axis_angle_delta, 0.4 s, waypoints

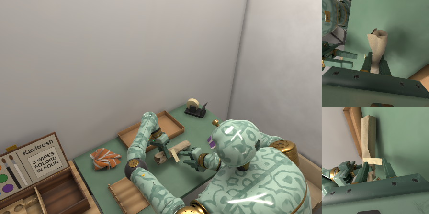R 470 -36 69, 84 20 -50, -49 -11 -86, 40. L 538 28 66, -46 -11 -88, 86 20 -47, 20. Base. Camera -163 510 1087, 64 -43 -64, -58 -81 -4

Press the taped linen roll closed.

right position: 0.0 0.0 0.0; rotation: 0.28 -0.32 -0.90 0.1
left position: 0.0 0.0 0.2; rotation: -0.63 -0.19 0.76 0.2; gripper: 1.7
base: 0.0 0.0 0.0
